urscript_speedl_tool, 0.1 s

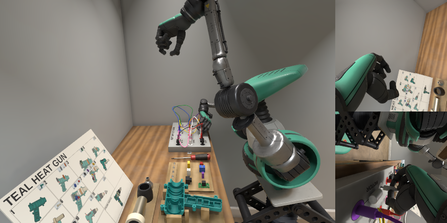R 182 475 1178, -59 67 -45, 54 -8 -84, 1, tips 17 35 106, 19 56 108, 6 44 65, -10 42 58, -22 41 52. L -4 2 716, -36 92 -17, 66 12 -74, 13, tips 17 -27 107, 17 -66 107, 6 -44 75, -10 -40 66, -21 -39 59. Base. Camera 536, -1 27 96, 100 5 0

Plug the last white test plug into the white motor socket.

speedl(in_tool([0.028, -0.005, 0.028, 0.00, 0.00, 0.00]), a=5) # right
rq_move(254) # right
set_thumb([0.000, 0.000, 0.000]) # right
set_index([0.000, 0.000, 0.000]) # right
set_middle([0.000, 0.000, 0.000]) # right
set_ring([0.000, 0.000, 0.000]) # right
set_little([0.000, 0.000, 0.000]) # right
speedl(in_tool([0.000, 0.000, 0.000, 0.00, 0.00, 0.00]), a=5) # left
rq_move(222) # left
set_thumb([0.000, 0.000, 0.000]) # left
set_index([0.000, 0.000, 0.000]) # left
set_middle([0.000, 0.000, 0.000]) # left
set_ring([0.000, 0.000, 0.000]) # left
set_little([0.000, 0.000, 0.000]) # left
set_base([0.000, 0.000, 0.00])
